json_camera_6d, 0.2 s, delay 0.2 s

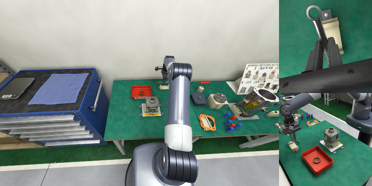R 225 -103 949, 0 64 77, -11 -77 63, 12. Base. Head -3 50. Camera 753, 0 -64 -77
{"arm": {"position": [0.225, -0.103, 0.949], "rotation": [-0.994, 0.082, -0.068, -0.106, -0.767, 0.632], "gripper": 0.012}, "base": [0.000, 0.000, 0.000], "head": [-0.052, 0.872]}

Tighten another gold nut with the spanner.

{"arm": {"position": [0.184, -0.089, 0.862], "rotation": [-0.956, 0.225, -0.186, -0.292, -0.734, 0.613], "gripper": 0.000}, "base": [0.000, 0.000, 0.000], "head": [-0.050, 0.870]}
